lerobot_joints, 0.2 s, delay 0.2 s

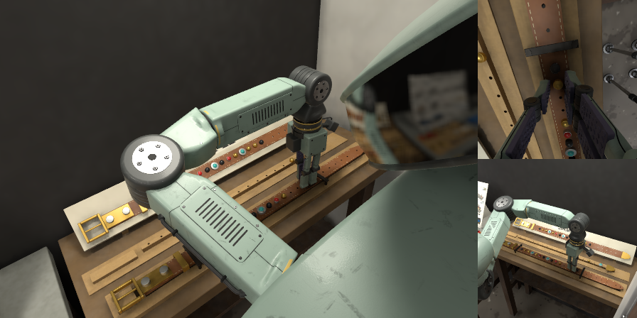R joints -22 110 79 113 68 92 7, 562 -266 39, 0 0 -100, -98 18 0, 19. Torso joints 580. Base. Camera 139 205 576, 67 -44 -60, -60 -80 -8
{"j1.pos": -22.2, "j2.pos": 109.6, "j3.pos": 79.2, "j4.pos": 113.5, "j5.pos": 67.7, "j6.pos": 91.6, "j7.pos": 6.7, "grip.pos": 16, "t1.pos": 579.8, "forward.pos": 0.0, "left.pos": 0.0, "turn_left.pos": 0.0}

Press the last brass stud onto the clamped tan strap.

{"j1.pos": -16.7, "j2.pos": 110.1, "j3.pos": 81.0, "j4.pos": 101.1, "j5.pos": 68.4, "j6.pos": 94.5, "j7.pos": 13.3, "grip.pos": 19, "t1.pos": 579.7, "forward.pos": 0.0, "left.pos": 0.0, "turn_left.pos": 0.0}
